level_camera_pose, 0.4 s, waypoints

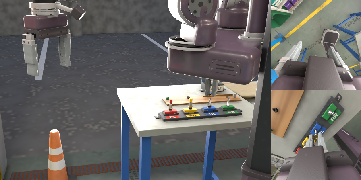R 333 465 1314, 0 100 1, 86 0 -52, 18. L -207 205 767, 0 100 0, 53 0 85, 94. Base. Camera 562, 0 33 94, 100 -1 0
R583616578500600501586500448018 L448551442500600500553500585094 B500500500

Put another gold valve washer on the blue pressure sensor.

R583622578500600500586500448000
